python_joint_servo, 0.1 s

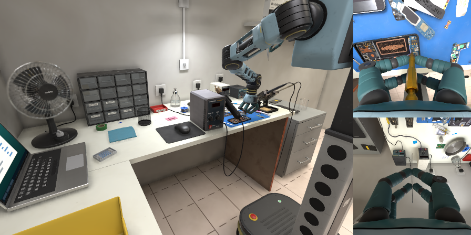R joints 117 68 -101 133 75 -78 -24, 473 -220 1169, 57 0 -82, 0 100 0, 0, tips 19 -7 130, 19 6 130, -19 9 130, -19 -7 131. L joints 64 6 -108 75 -112 65 -19, 398 -23 787, 0 0 -100, -12 -99 0, 5, tips 19 10 109, 19 -11 109, -19 -6 107, -19 6 107. Torso joints 784. Base. Camera -331 857 1214, 82 -42 -39, -46 -89 -2
right.servo_j([2.039, 1.185, -1.770, 2.315, 1.303, -1.366, -0.411])
right.gripper.move(0.000)
right.move_thumb(0.019, -0.007, 0.130)
right.move_index(0.019, 0.006, 0.130)
right.move_middle(-0.019, 0.009, 0.130)
right.move_ring(-0.019, -0.007, 0.131)
left.servo_j([1.121, 0.107, -1.880, 1.314, -1.956, 1.141, -0.329])
left.gripper.move(0.005)
left.move_thumb(0.019, 0.010, 0.109)
left.move_index(0.019, -0.011, 0.109)
left.move_middle(-0.019, -0.006, 0.107)
left.move_ring(-0.019, 0.006, 0.107)
torso.move(0.784)
base.move(0.000, 0.000, 0.000)

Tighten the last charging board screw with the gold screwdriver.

right.servo_j([2.039, 1.184, -1.770, 2.313, 1.304, -1.365, -0.412])
right.move_thumb(0.019, -0.005, 0.129)
right.move_index(0.019, 0.003, 0.129)
right.move_middle(-0.019, 0.004, 0.129)
right.move_ring(-0.019, -0.003, 0.129)
left.servo_j([1.169, 0.129, -1.940, 1.327, -1.899, 1.088, -0.961])
left.gripper.move(0.000)
left.move_thumb(0.019, 0.005, 0.105)
left.move_index(0.019, -0.002, 0.103)
left.move_middle(-0.019, 0.000, 0.103)
left.move_ring(-0.019, 0.000, 0.103)
